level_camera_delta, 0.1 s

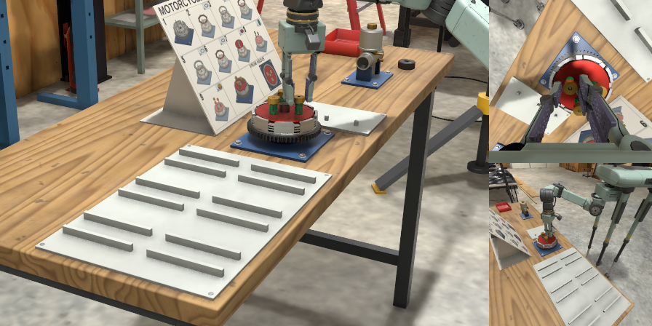R 122 520 1559, 0 100 0, -97 0 -23, 30. Base. Camera 626, 1 40 92, 100 -2 0

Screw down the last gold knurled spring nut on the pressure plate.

R500500500500442500499 B500500500
